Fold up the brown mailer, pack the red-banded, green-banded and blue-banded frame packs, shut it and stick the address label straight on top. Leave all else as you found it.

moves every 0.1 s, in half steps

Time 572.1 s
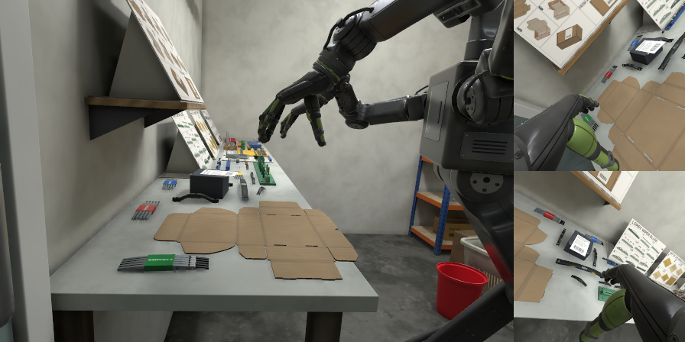C510 R539520524501600500404501528096t515488623i521606624m504606625r487607622l472604602e603501575 L520513417500600500596500471096t515512623i521394624m504394625r487393622l472396602e583442348

R502498501 L502498501
L503498499
L500496494499498502500
L496494482501494503500
L489494469501492503500
L485496455501488504500e513530473
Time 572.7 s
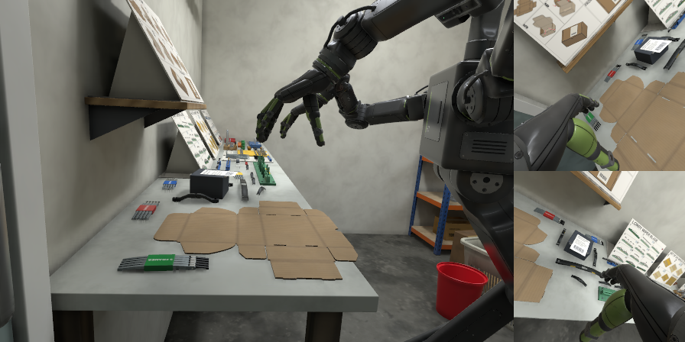C510 R539521524501600500404501528096t515488623i521606624m504606625r487607622l472604602e603501575 L518513414499600501597501474096t515512623i521394624m504394625r487393622l472396602e585444346

L484498446501484504500e515540467
L482502439503482503500e516550463
L483508436503482503500e519558462
L485514432504480501500e516568463
L485524436503480499500e511576466
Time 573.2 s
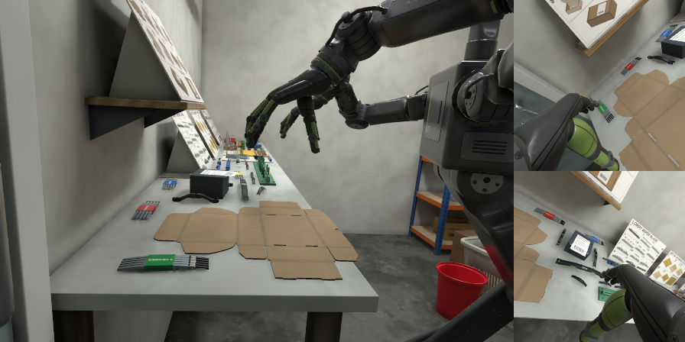C510 R539520524501600500404501528096t515488623i521606624m504606625r487607622l472604602e603501575 L513515397496600504599504491096t515512623i521394624m504394625r487393622l472396602e590459335

L487536443503482497500e505586472
L490546454504484495500e499596478
L491554470504486493500e492604485
L491560489503490491500e480606498
L491562510501496490500e467606512
